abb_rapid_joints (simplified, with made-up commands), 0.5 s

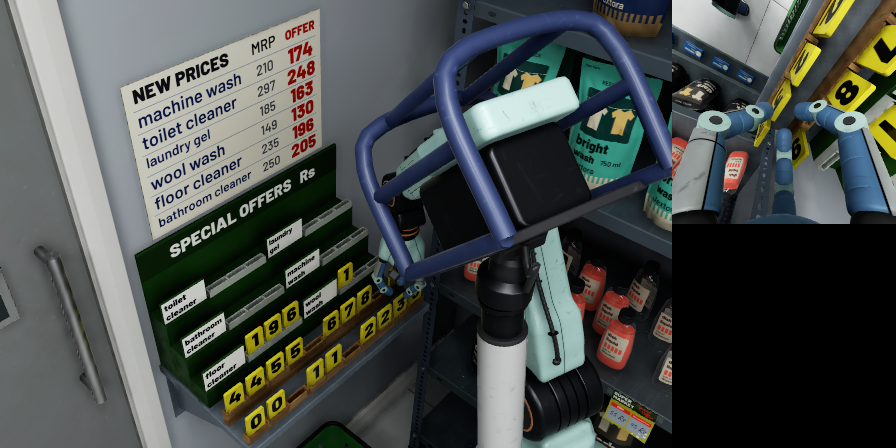R joints 21 13 118 5 40 -24, 368 -149 945, 0 0 -100, 100 -1 0, 25, tips 0 -21 147, 18 10 146, -18 11 146. Torso joints 257. Base. Camera -254 697 1954, 54 -56 -63, -73 -69 0
MoveAbsJ [21.3,13.2,118.3,4.8,40.3,-24.0], v10, fine, tool0;
g_MoveTo 25.3;
Set_thumb [0.0,-20.9,146.7];
Set_index [17.7,10.3,146.3];
Set_middle [-17.7,10.6,146.3];
Set_torso [256.7];
Set_base [0.0,0.0,0.0];

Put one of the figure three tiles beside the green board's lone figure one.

MoveAbsJ [21.1,14.6,118.6,4.7,38.6,-23.9], v20, fine, tool0;
g_MoveTo 25.0;
Set_thumb [0.0,-21.0,146.7];
Set_index [17.9,10.3,146.2];
Set_middle [-17.8,10.7,146.2];
Set_base [-0.1,0.1,0.0];
